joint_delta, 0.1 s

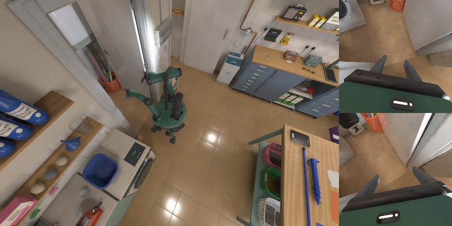R joints -19 7 -15 96 -9 53 23, 553 -191 953, 42 -12 -90, -26 -97 1, 110. L joints 42 11 44 94 4 54 -25, 552 167 953, 40 -19 -90, -42 -91 0, 59. Torso joints 417. Base. Camera -460 766 2335, 24 -42 -88, -86 -51 1

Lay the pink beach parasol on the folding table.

R500502500498501500499500 L499502500498498501502500 B523499501
